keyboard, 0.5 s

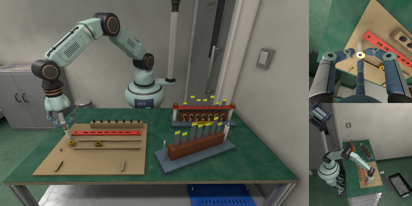R -413 394 533, 0 100 -1, 100 1 5, 33, tips 0 -25 146, 21 12 146, -21 12 146. Base. Camera 493, 0 47 88, 100 0 0

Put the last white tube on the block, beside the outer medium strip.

> d1 f14 x1
